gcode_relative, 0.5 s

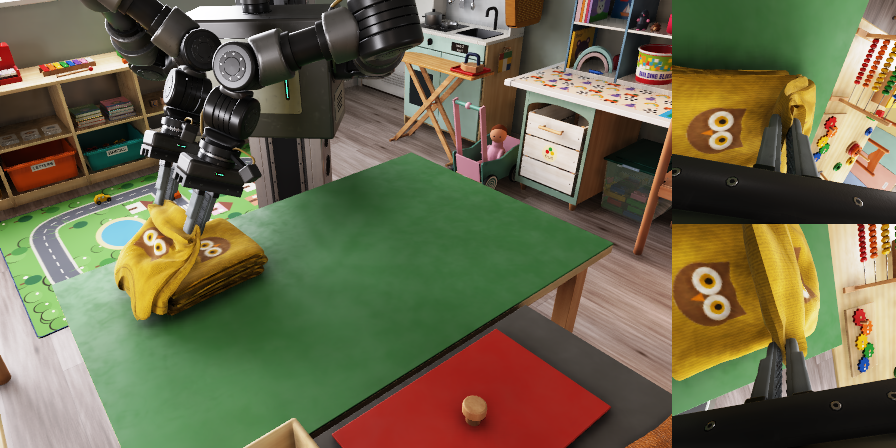R 445 -97 146, 48 -20 -85, 63 -59 50, 7. L 537 3 147, 36 -34 -87, 63 -59 50, 7. Base. Camera 1274 406 626, -84 -17 -52, -17 98 -5

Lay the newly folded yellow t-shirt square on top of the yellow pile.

T1 G91 G1 X-17.3 Y15.6 Z-23.9 A-0.8 B-0.8 C0.0 S4.1
T2 G91 G1 X-18.2 Y14.6 Z-24.7 A-0.7 B-0.7 C0.0 S5.5
